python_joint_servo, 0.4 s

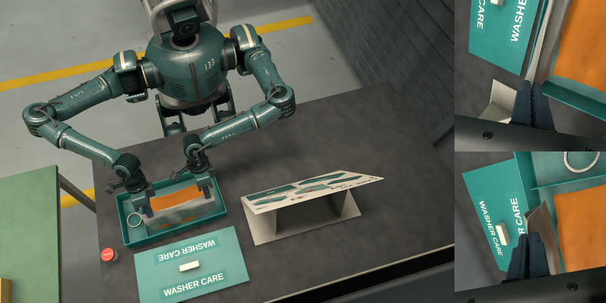R joints 119 59 -121 115 -100 63 -34, 499 -262 167, 44 2 -90, -90 -4 -44, 3. L joints 103 4 -100 91 77 -80 1, 490 -60 167, 43 2 -90, -90 -4 -43, 2. Torso joints 377. Base. Camera 886 -65 1201, -46 10 -88, 27 96 -3
right.servo_j([2.082, 1.023, -2.115, 2.009, -1.750, 1.093, -0.592])
right.gripper.move(0.003)
left.servo_j([1.799, 0.065, -1.750, 1.581, 1.348, -1.405, 0.022])
left.gripper.move(0.002)
torso.move(0.377)
base.move(0.000, 0.000, 0.000)

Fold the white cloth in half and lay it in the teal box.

right.servo_j([1.970, 1.019, -2.171, 2.027, -1.882, 0.997, -0.508])
right.gripper.move(0.005)
left.servo_j([1.712, 0.054, -1.828, 1.605, 1.265, -1.337, 0.094])
left.gripper.move(0.000)
